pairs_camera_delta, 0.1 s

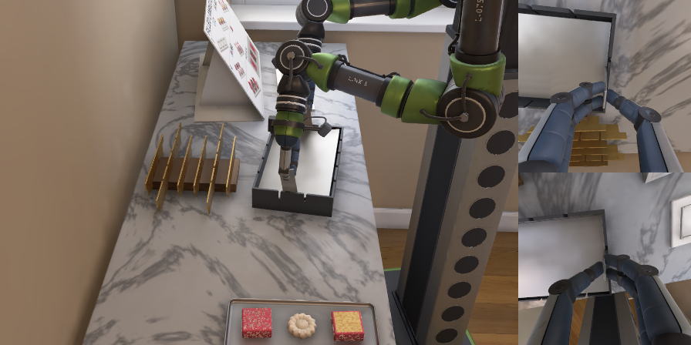R 112 -161 1517, -1 80 60, 19 -59 79, 0, tips 0 -7 144, 12 6 146, -12 7 146. L 59 -1 1300, -1 80 60, -20 58 -79, 0, tips 0 7 144, 12 -6 146, -12 -6 145. Base. Camera 1725, 0 -80 -59

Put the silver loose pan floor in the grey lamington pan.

R: position x=+9 y=+14 z=+9 rotation rx=+1.0 ry=-3.5 rz=+4.8 thumb thumb_x=+0 thumb_y=+27 thumb_z=-17 index index_x=+0 index_y=-24 index_z=-14 middle middle_x=+0 middle_y=-24 middle_z=-14 | L: position x=+9 y=+12 z=+8 rotation rx=+1.0 ry=-3.5 rz=+4.8 grip=+1 thumb thumb_x=+0 thumb_y=-27 thumb_z=-17 index index_x=+0 index_y=+24 index_z=-14 middle middle_x=+0 middle_y=+23 middle_z=-13 | base forward=+0 left=+0 turn_left=+0.0
